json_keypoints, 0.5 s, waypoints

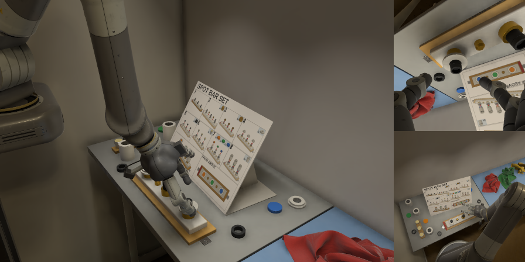R 413 -253 113, 48 -7 -87, 40 91 15, 87, tips 0 -63 176, 30 121 160, 0 47 178, -30 124 157. Camera 76 -922 664, 43 78 -45, 87 -49 -2
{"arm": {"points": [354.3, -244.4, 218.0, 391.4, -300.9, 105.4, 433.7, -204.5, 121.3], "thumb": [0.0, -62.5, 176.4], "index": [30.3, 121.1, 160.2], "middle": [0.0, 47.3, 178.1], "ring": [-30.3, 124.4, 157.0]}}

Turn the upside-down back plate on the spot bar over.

{"arm": {"points": [308.5, -267.9, 183.5, 404.6, -298.5, 104.9, 412.3, -214.4, 131.2], "thumb": [0.0, -51.2, 175.3], "index": [30.3, 124.9, 156.5], "middle": [0.0, 42.4, 177.6], "ring": [-30.3, 124.4, 156.9]}}
